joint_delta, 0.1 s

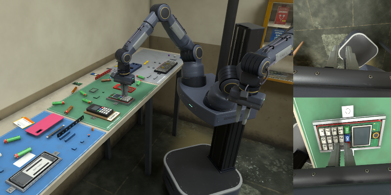R joints -24 46 -15 88 -11 52 -24, 516 -102 888, 0 0 -100, 70 -71 0, 8. L joints -26 -30 -52 112 -42 80 16, 200 473 1024, 0 0 -100, 58 -82 0, 15. Torso joints 498. Base. Camera 772 1070 1535, -27 -83 -49, -95 31 1

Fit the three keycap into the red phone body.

R500501500498500502500540 B500500500
